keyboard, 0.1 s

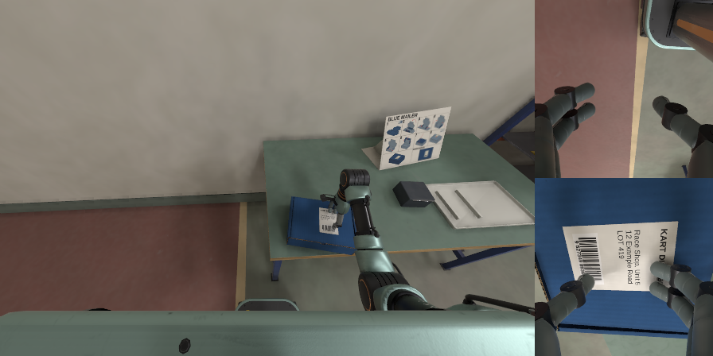R 280 691 337, -2 100 -10, 15 10 98, 57, tips 0 -40 146, 12 35 146, -12 35 146. L -287 895 -269, 0 97 -24, 100 0 0, 60, tips 0 39 145, 12 -38 147, -12 -38 147. Base. Head 0 52. Camera 1596, 0 78 62, 100 0 0

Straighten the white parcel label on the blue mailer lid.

R> z8 middle 0 2 1
